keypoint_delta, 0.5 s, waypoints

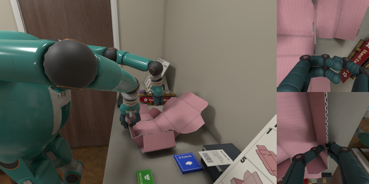R -49 382 604, -6 95 30, -98 0 -19, 0, tips 0 -7 144, 12 5 147, -12 9 147. L 105 352 748, 10 97 22, -27 -19 95, 0, tips 0 31 129, 12 21 97, -12 21 93. Base. Camera 425, -1 33 94, 100 2 0

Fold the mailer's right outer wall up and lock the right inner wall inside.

R500503499499501499499500499t500520489i500476486m500467478 L512504503502500499502500499t500501500i500500500m500500501 B500500500
